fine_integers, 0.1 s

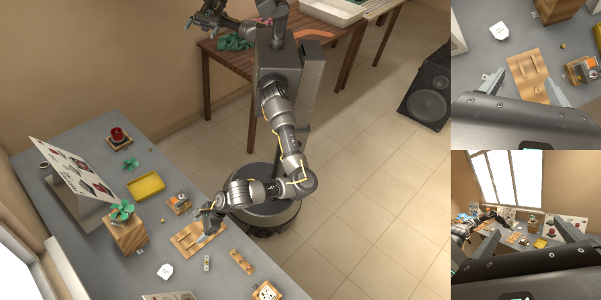R 395 -20 570, 27 96 -7, 96 -25 14, 110. L 365 699 118, 52 9 -85, 18 -98 0, 82. Base. Camera 260 1286 1216, 1 -68 -73, -100 -2 1
39490,-1994,56990,-14050,-12383,-14629,11000,36494,69882,11764,-29647,-2707,-8505,8173,0,0,0

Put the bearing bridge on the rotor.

39533,-1967,56976,-14054,-12377,-14628,11000,34151,74745,9155,-29947,-1409,-8450,8173,2,0,1
